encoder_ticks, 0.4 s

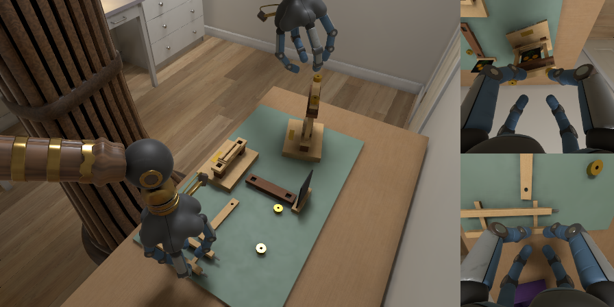R joints 83 47 -128 97 32 -64 97, 489 -336 78, 12 -3 -99, 57 -82 9, 38, tips 0 -29 179, 29 0 179, 0 29 179, -29 0 179. L joints 74 43 -109 117 25 -83 -6, 604 220 289, 37 -2 -93, -54 81 -23, 63, tips 0 41 179, 41 0 178, 0 -41 179, -41 -1 179. Torso joints 684. Base. Camera 714 -577 720, -29 64 -72, 92 40 -2
2994,2588,590,3156,2413,1316,3155,38,0,-29,179,29,0,179,0,29,179,-29,0,179,2889,2536,812,3384,2336,1106,1977,63,0,41,179,41,0,178,0,-41,179,-41,-1,179,684,0,0,2048

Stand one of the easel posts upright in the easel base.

2935,2567,636,3057,2508,1309,3086,38,0,-29,179,29,0,178,0,29,178,-29,0,178,2891,2536,810,3387,2335,1105,1978,63,0,42,179,42,0,178,-1,-42,178,-42,0,179,684,0,0,2048
